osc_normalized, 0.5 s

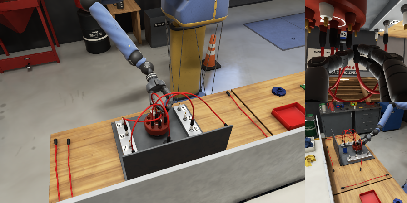R 792 -546 173, 91 9 -40, -10 100 0, 6, tips 0 -15 175, 15 12 177, -15 14 178. Base. Camera 1611 -833 1003, -72 19 -67, 29 95 -4

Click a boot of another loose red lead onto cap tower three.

[0.010, -0.021, -0.101, 0.076, 0.135, -0.042, 1.00, 0.000, 0.000, 0.000, 0.000, 0.000, 0.000, 0.000, 0.000, 0.000, 0.000, 0.000, 0.000]
